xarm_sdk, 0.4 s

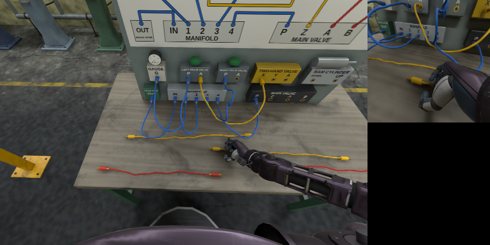R 401 -161 817, 7 58 -81, 100 -10 2, 17, tips 14 19 90, 14 60 91, 6 36 62, -8 34 55, -18 33 50. Base. Head 2 56. Camera 121 -1 1445, 56 2 -83, 3 -100 0
arm.set_servo_cartesian([401.1, -161.4, 816.8, 178.5, -35.4, 85.3])
arm.set_gripper_position(180)
arm.move_thumb(13.9, 18.5, 90.4)
arm.move_index(13.9, 60.1, 91.3)
arm.move_middle(5.6, 36.4, 62.3)
arm.move_ring(-8.1, 33.9, 55.5)
arm.move_little(-18.0, 32.8, 50.1)
base.move(0.0, 0.0, 0.0)
head.move(1.6, 56.0)

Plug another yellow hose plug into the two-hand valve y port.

arm.set_servo_cartesian([421.5, -130.7, 800.0, 178.3, -35.3, 85.3])
arm.set_gripper_position(185)
arm.move_thumb(14.2, 17.6, 90.3)
arm.move_index(13.7, 59.8, 91.3)
arm.move_middle(5.6, 36.4, 62.4)
arm.move_ring(-8.2, 33.9, 55.5)
arm.move_little(-17.9, 32.8, 50.0)
base.move(0.1, 0.0, 0.0)
